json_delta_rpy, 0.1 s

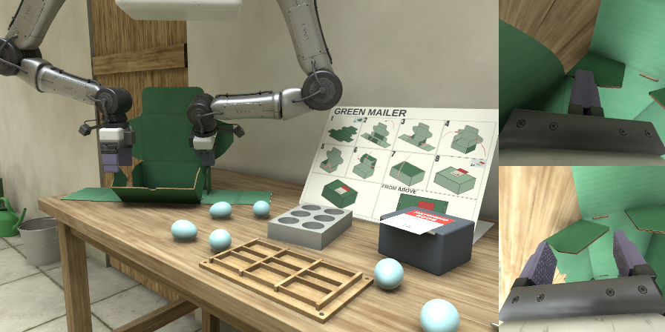R 4 -187 108, -2 0 -100, -99 16 2, 78. L -81 57 101, -42 7 -90, 89 -15 -43, 0. Base. Camera 1044 96 291, -98 7 -18, 8 100 0

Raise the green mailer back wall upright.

{"right": {"position": {"x": -6.7, "y": 1.2, "z": -0.2}}}
